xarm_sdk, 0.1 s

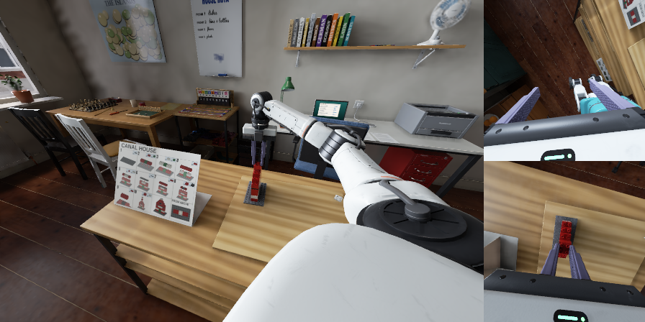R 463 -567 203, 0 0 -100, -88 -48 0, 25. L 359 257 494, 0 0 -100, 0 -100 0, 128. Base. Head -49 33. Camera 128 -68 596, 55 -64 -55, -76 -65 0
right.set_servo_cartesian([463.0, -567.3, 202.7, 179.8, -0.2, -61.5])
right.set_gripper_position(164)
left.set_servo_cartesian([358.5, 256.9, 493.7, 180.0, 0.0, 0.1])
left.set_gripper_position(850)
base.move(0.0, 0.0, 0.0)
head.move(-49.3, 33.1)

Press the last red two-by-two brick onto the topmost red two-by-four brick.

right.set_servo_cartesian([463.1, -565.9, 200.6, 179.8, -0.2, -61.5])
right.set_gripper_position(0)
base.move(-0.1, 0.0, 0.0)
head.move(-49.2, 33.1)
